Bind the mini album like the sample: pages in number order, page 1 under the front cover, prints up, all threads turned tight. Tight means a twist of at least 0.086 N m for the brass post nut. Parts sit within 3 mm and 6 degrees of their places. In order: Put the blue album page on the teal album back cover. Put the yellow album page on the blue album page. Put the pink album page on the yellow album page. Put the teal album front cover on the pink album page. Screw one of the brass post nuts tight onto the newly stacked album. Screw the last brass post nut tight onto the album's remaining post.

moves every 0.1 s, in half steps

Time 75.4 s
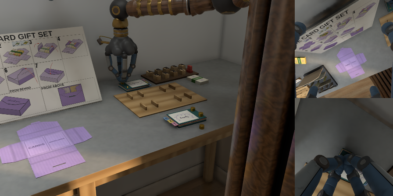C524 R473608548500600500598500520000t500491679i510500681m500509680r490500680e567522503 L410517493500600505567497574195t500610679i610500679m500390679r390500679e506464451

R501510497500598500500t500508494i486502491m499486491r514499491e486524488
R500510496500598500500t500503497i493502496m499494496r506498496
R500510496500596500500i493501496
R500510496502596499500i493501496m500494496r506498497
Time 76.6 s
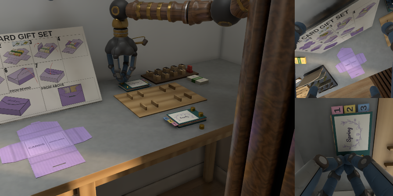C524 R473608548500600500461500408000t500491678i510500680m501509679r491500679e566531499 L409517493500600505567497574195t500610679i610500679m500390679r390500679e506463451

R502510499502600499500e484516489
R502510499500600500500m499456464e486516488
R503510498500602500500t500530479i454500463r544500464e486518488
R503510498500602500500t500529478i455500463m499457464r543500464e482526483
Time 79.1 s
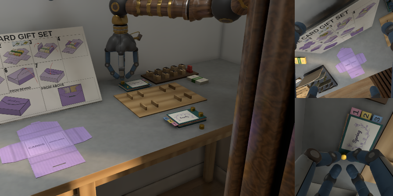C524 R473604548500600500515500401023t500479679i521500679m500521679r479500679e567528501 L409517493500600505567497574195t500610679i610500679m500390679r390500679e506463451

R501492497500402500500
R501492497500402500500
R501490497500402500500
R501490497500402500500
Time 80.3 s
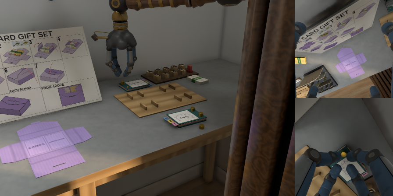C524 R473601548500600501572499569023t500479679i521500679m500521679r479500679e568516506 L409517493500600505567497574195t500610679i610500679m500390679r390500679e506463451

R501498497498442501500
R499498498500478500500
hold
hold
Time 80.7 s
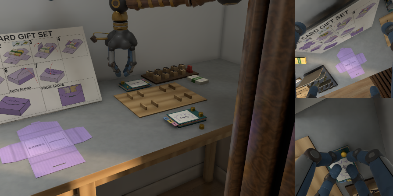C524 R473601548500600501558500581023t500479679i521500679m500521679r479500679e568515506 L409517493500600505567497574195t500610679i610500679m500390679r390500679e506463451

R501504497500462500500t500502500i498500500m500498500r502500500
R502510496500422500500t500505500i495500500m500495500r505500500
R502512496499408498500t500505500r505500500
R502512499500406500500t500505500i495500500m500495500r505500500
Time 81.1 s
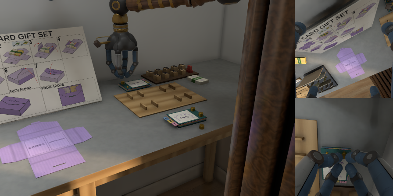C524 R473603548500600500507500600014t500483679i517500679m500517679r483500679e568515506 L410517493500600505567497574195t500610679i610500679m500390679r390500679e506463451

R499512498500406500500t500505500i495500500m500495500r506500500
R501510497500406500500t500505500i495500500m500495500r506500500
R498508497500406500500t500505500i494500500m500494500r506500500
R501508497500406500500t500505500i494500500m500494500r506500500
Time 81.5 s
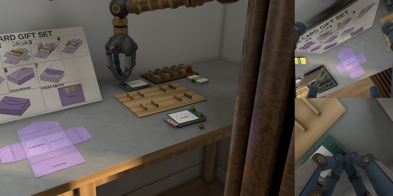C524 R473606548500600500440500580005t500488680i513500680m500513680r488500680e567514506 L409517493500600505567497574195t500610679i610500679m500390679r390500679e506463451

R501508497500408500500t500506499i493500499m500493499r507500499
R501508497500444500500t500504498i494500497m500494497r507500497
R501510497500490500500t500507496i491500495m500491495r510500495
R501508497502536499500i491500495m500491495
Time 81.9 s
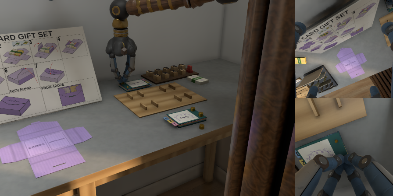C524 R473608548500600500420500559003t500489680i511500681m500512680r489500681e566514505 L410517493500600505567497574195t500610679i610500679m500390679r390500679e506463451

R501508497502574499500t500515492i479500488m500479488r521500487e489518490
R501508497500592500500t500525484i464500475m500465475r536500474e489522490
R501508497500596500500t500532476i455500462m500456463r546500461
R501510497500596500500t500531477i456500463r545500462e491528489
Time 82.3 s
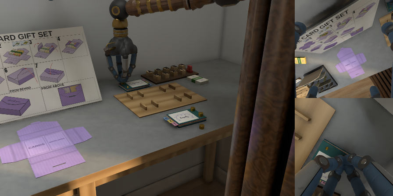C524 R473608548500600500473500596000t500492679i510500680m500509679r491500680e566516505 L410517493500600505567497574195t500610679i610500679m500390679r390500679e506463451

R502510496500596500500e492546484
R502510496500596500500e491542485
R502510496500596500500e491524489
R500510496500594500500e489518490
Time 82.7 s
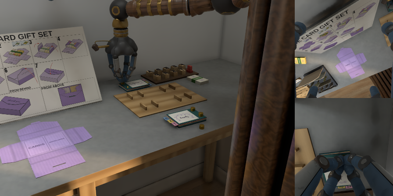C524 R473608548500600500543500590000t500492679i510500680m500509679r491501680e567522503 L409517493500600505567497574195t500610679i610500679m500390679r390500679e506464451

R500510496500594500500e489516490
R500510496500596500500e489518490
R501510497500598500500
R501510497500600500500
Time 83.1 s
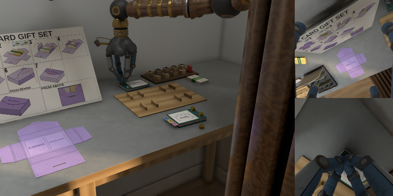C524 R473608548500600500592500540000t500492679i510500680m500509679r491501680e566525502 L410517493500600505567497574195t500610679i610500679m500390679r390500679e506464451

R501510497502600499500
R501510497502600499500
R501510497500600500500
R501510497500600500500e487522487
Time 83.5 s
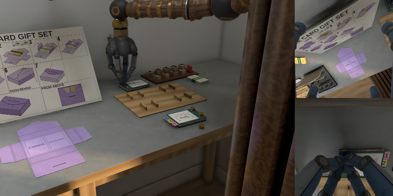C524 R473608548500600500594500467000t500492679i510500680m500509679r491501680e566527501 L409517493500600505567497574195t500610679i610500679m500390679r390500679e506464451

R501510497500600500500
R501510497502600499500
R501510497502600499500
R501510497500600500500
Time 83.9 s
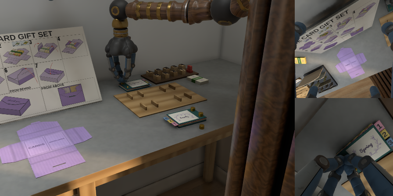C524 R473608548500600500547500412000t500492679i510500680m500509679r491501680e566530500 L409517493500600505567497574195t500610679i610500679m500390679r390500679e506464451

R501510497500600500500r544499463
R501510497502600499500
R502510496502600499500t500526481i462500470m500462470r539499469e486522485
R502510496500600500500t500520486i469500478m501470478r531498477
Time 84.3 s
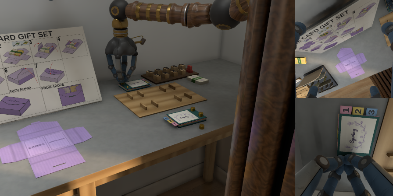C524 R473608548500600500475500403000t500492679i510500680m500509679r491501680e565533498 L409517493500600505567497574195t500610679i610500679m500390679r390500679e506464451

R502510496500600500500t500514490i478501485m501478485r523498484
R501510497500600500500t500517489i474501483m501475483r526498482
R502510496500600500500t500528480i461501468m501461468r540499467
R502510496500600500500t500531478i457500464m501458464r544499463
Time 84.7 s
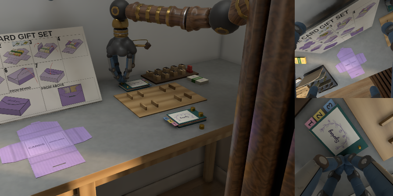C524 R473608548499600500416500445000t500491679i510500679m500509679r490500680e564537496 L409517493500600505567497574195t500610679i610500679m500390679r390500679e506464451

R502510496499600498500m500458464e478524479
R502510496499600498500e474524476
R502510496500598500500i456500464m500457465r544499463
R502510496502568499500
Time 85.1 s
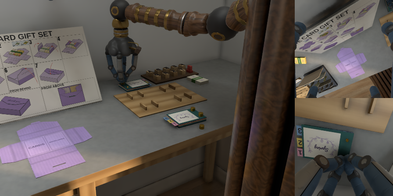C524 R473608548499600500401499513000t500492679i510500680m500509679r491501680e562541493 L409517493500600505567497574195t500610679i610500679m500390679r390500679e506463451

Rt500530478
R502510496499506498500
Rt500529479i459500466m500459466r542499465
Rt500524483i464501472m499465472r537498471
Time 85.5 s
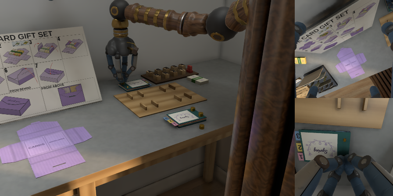C524 R473608548500600500402500518000t500492679i510500680m500509679r490501680e562542492 L409517493500600505567497574195t500610679i610500679m500390679r390500679e506463451

R502502496500500500500t500518486i472501478m499473478r529499477
R502494496500494500500t500502494i492502491m498493491r508498491
R502490496500464500500t500487500i511502499m499510499r490499499
R501488497500424500500t500486501i514502501m499514501r486499501
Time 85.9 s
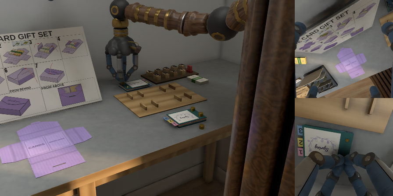C524 R473607548500600500400500498010t500485677i514501677m499514677r486500677e563541493 L409517494500600505567497574195t500610679i610500679m500390679r390500679e506463451

R501490497500406500500t500488502m499512502r488500502
R501492497500404500500t500495501i507500502r493500501
R501492497500404500500t500499500i502499500m500502500r498500500
R501492497500402500500t500501500i500499500
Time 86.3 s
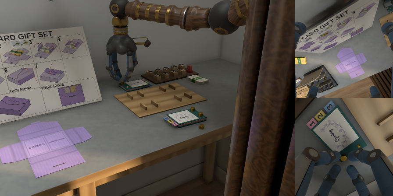C524 R473606548500600500427500431027t500476679i523502679m499523678r477500679e564537496 L409517493500600505567497574195t500610679i610500679m500390679r390500679e506463451

R501492497500402500500i499499500m501499500r501500500
R501492497500404500500i499499500
R501492497500404500500t500501500e493486504
R501492497500404500500
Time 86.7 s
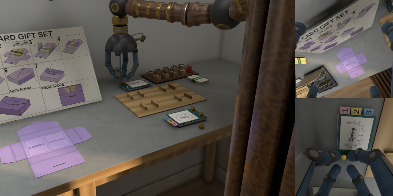C524 R473605548500600500493500400025t500478678i523501679m500523678r478500679e565533498 L409517493500600505567497574195t500610679i610500679m500390679r390500679e506463451

R501492497500404500500m500499500
R501492497500404500500i499499500r501500500
R501492497500404500500
R501490497500404500500
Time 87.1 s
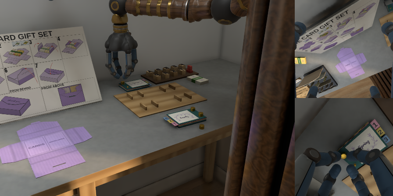C524 R473603548501600500561500421024t500478678i522500679m500522678r478500679e566529500 L409517493500600505567497574195t500610679i610500679m500390679r390500679e506463451

R500490496500404500500
R501490497500404500500
R501490497500404500500
R501492497498404501500e491490501
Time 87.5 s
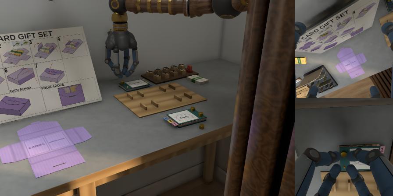C524 R473602548501600501598500482024t500478678i522500679m500522678r478500679e567525502 L409517493500600505567497574195t500610679i610500679m500390679r390500679e506463451

R501494497498404501500
R501496497500404500500
R499494498500404500500
R501496497500404500500
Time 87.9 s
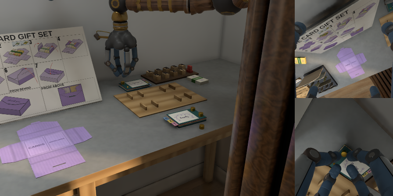C524 R473601548500600500585500553024t500478678i522500679m500522678r478500679e568522503 L409517493500600505567497574195t500610679i610500679m500390679r390500679e506463451

R501496497500406500500
R501496497500436500500
hold
hold
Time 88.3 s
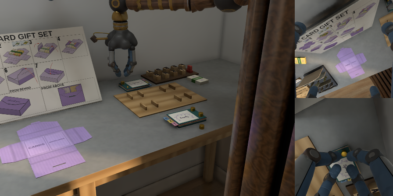C524 R473601548500600500559500580024t500478678i522500679m500522678r478500679e568520504 L409517493500600505567497574195t500610679i610500679m500390679r390500679e506463451

R501498497500500500500
hold
R501498497500498500500t500501501i498500500r502500500
R501502497500468500500t500504501i494500500m500496501r505500500
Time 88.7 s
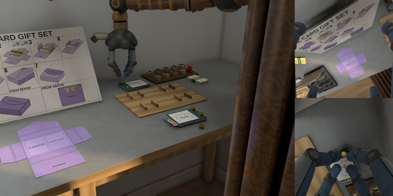C524 R473601548500600500556500583024t500479679i521500679m500522679r479500679e568520504 L409517493500600505567497574195t500610679i610500679m500390679r390500679e506463451

R501508497500430500500t500505500m500496500
R501512497500412500500t500506500i494500500m500495500r506500500
R501514497500408500500t500506500i494500500m500494500r506500500e484484500
R498512497500406500500t500506500i494500500r506500500e483470503
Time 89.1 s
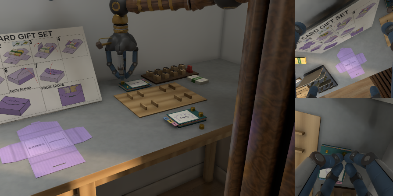C524 R473604548500600500493500600010t500486679i514500680m500516679r486500680e568518505 L409517493500600505567497574195t500610679i610500679m500390679r390500679e506463451

R499510498500406500500t500506499i493500499m500494499r506500499e482474501
R501510497500406500500t500506499i493500499m500494499r507500499
R501508497500406500500t500506499m500494500r507500499
R501508497500406500500t500506499m500494499
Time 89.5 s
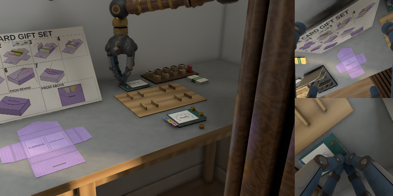C524 R473607548500600500429500571004t500489681i511500681m500513681r489500681e567514506 L409517493500600505567497574195t500610679i610500679m500390679r390500679e506463451

R501508497500434500500t500504498i494500497m500496498r505500497
R501510497500480500500t500507496i489500495m500491495r510500495
R501508497500530500500t500508496
R501508497500570500500t500519489i474499483m500475484r526500483
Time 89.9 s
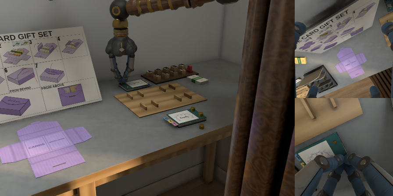C524 R473608548500600500427500568003t500490681i510501681m500512680r489501681e566514505 L410517493500600505567497574195t500610679i610500679m500390679r390500679e506463451

R501510497500590500500t500529481i460499469m500461471r540500470e488530488
R501510497500596500500t500533476i454499461m500456464r546499462e492538486
R502512496500596500500e491530489
R502512496500596500500e489524490
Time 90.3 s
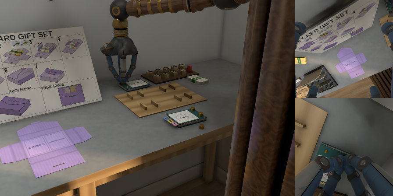C524 R473608548500600500489500599000t500492680i509501680m500510679r491501680e567519504 L410517493500600505567497574195t500610679i610500679m500390679r390500679e506463451

R502514496500598500500
R502514496500598500500
R502516496499596498500
R502516496499596498500
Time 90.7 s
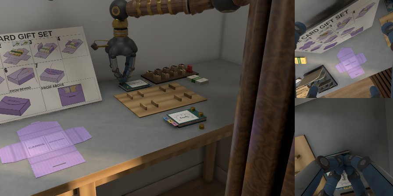C524 R473608548500600500557500582000t500492680i509501680m500510679r491501680e566521503 L410517493500600505567497574195t500610679i610500679m500390679r390500679e506463451

R502518496500598500500
R502518496500598500500
R502520496500596500500e488526488
R502520496500596500500e488528488
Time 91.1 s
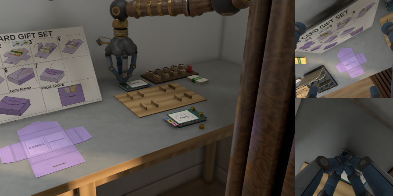C524 R473608548499600500597501524000t500492680i509501680m500510679r491501680e566523503 L410517493500600505567497574195t500610679i610500679m500390679r390500679e506463451

R502522496499598498500i453499464
R502522496499598498500
R504522495502596499500
R503524493500596500500
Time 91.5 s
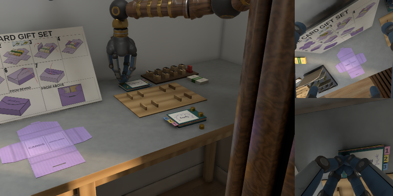C524 R473608549500600501589501454000t500491680i508501681m499510680r490501680e566525502 L409517493500600505567497574195t500610679i610500679m500390679r390500679e506464451

R503524493497598499500i453499462
R501524495497598499500
R501524495499596498500e487528482
R503524493500596500500
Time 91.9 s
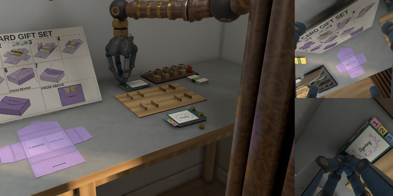C524 R473608549500600501537501407000t500491680i508501681m499510680r490500680e566528501 L410517493500600505567497574195t500610679i610500679m500390679r390500679e506464451

R501524495500598500500m501457464
R501524495498598501500
R501524495498598501500t500529478i456499465m501460467r542499465
R501524495500600500500t500524483i465500474m501467475r535499474
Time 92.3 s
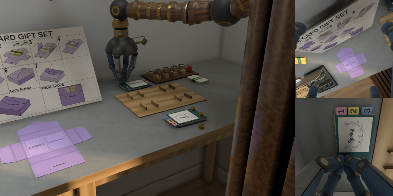C524 R473608549500600500466500406000t500491680i507501681m498511680r490500680e565531499 L410517493500600505567497574195t500610679i610500679m500390679r390500679e506464451

R500524493500600500500t500518487i473500482m500475482r527498481
R500524496500602500500t500511492i482501489m500484489r518498488
R500524496500602500500t500505496i493501496m500493495r508498494
R500524496501602502500t500504497i495502497m500495497r506498496e488532479
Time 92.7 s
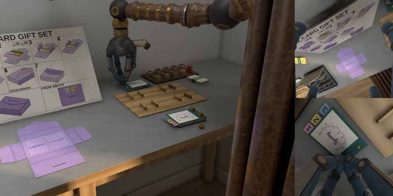C524 R474608548501600500411501455004t500488680i507501680m497512679r489499680e564534498 L410517493500600505567497574195t500610679i610500679m500390679r390500679e506464451

R499524494501602502500m499495497r507499496e485538476
R500524496501602502500t500505497i495503498e486532481
R498522497500594500500i496504498m500495497r507500496e485522483
R499522498502560499500i496505498
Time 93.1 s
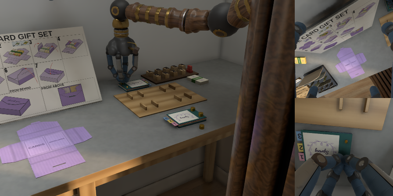C524 R473608548500600499402500522007t500487680i507499680m498513679r489498680e563539494 L410517493500600505567497574195t500610679i610500679m500390679r390500679e505464451

R499522498t500505496i497506498
hold
hold
R501500497t500505497i498507499m499495497
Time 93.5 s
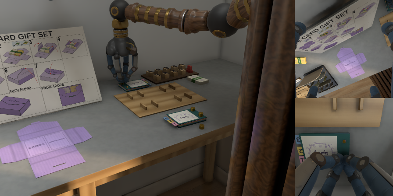C524 R473608548500600500403500525007t500486679i507499679m498513679r489498680e562539494 L409517493500600505567497574195t500610679i610500679m500390679r390500679e505464451

R503478493501498502500t500500498i503507500m499500498r501500498
R514450480504476502500t500490499i514505500m499508499r491500499
R528430462508450505500t500483500i522503501m500514500r484500500
R541450447513432506500t500486501i518502500m500513501
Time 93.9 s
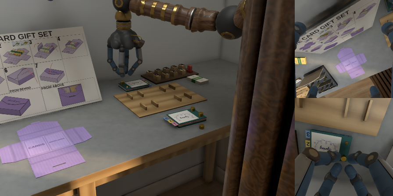C524 R477598543497600504400497500028t500474678i522505680m497522678r479498679e571541496 L409517494500600505567497574195t500610679i610500679m500390679r390500679e506463451

R546482441518422506500t500494501i510499500m501508501r491501501
R547500439522416505500i503498499
R548502436526410505500t500502500i500497500m502500500
R550502432532408502500t500502500i499498500
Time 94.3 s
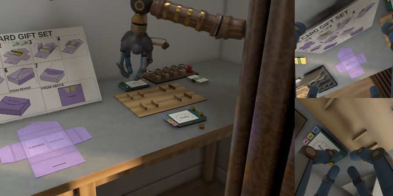C524 R487597531485597518421500439035t500472679i528503679m498527679r474499679e594549495 L410517494500600505567497574195t500610679i610500679m500390679r390500679e506463451

R552500428536406497500t500502500i498498500m501499500r501500500
R552500428538406493500m501499500
R552500428540408489500t500501500m501499500
R551500429539410483500t500501500i499499500r501501500e590456509
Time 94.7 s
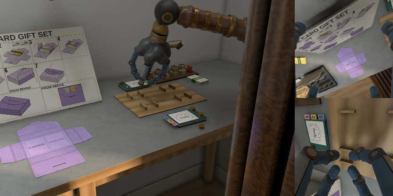C524 R498597516472590533480528406033t500474679i526502679m499526679r474499679e618550493 L410517493500600505567497574195t500610679i610500679m500390679r390500679e506463451

R551500429538412477500e574434521
R550502432534414472500t500501500m500499500e557418528
R550502432531414467500i499499500
R550500432529412463500t500501500
